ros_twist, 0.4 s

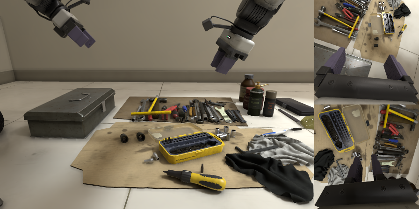R 234 -302 249, 32 34 -89, 93 6 36, 25. L 388 113 328, -8 -66 -75, -100 5 6, 94. Base. Camera -337 -18 322, 94 -14 -31, -15 -99 -1

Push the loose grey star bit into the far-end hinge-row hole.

right_twist: {linear: {x: -0.070, y: 0.037, z: -0.057}, angular: {x: -0.32, y: -0.35, z: 1.29}}
right_gripper: {position: 0.024}
left_twist: {linear: {x: 0.000, y: 0.000, z: 0.000}, angular: {x: 0.00, y: 0.00, z: 0.00}}
left_gripper: {position: 0.094}
cmd_vel: {linear: {x: 0.000, y: 0.000}, angular: {z: 0.000}}
